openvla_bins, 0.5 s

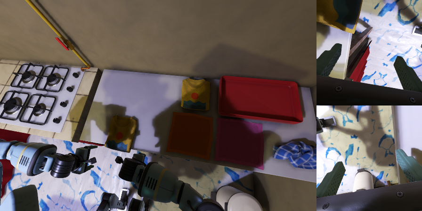R -86 313 756, 11 32 94, 16 -94 30, 90. L -355 278 790, 14 16 98, -14 98 -14, 93. Base. Camera 898, -11 -35 -93

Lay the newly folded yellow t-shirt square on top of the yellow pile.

102 125 139 185 134 119 175 134 128 137 172 133 121 174 128 128 128
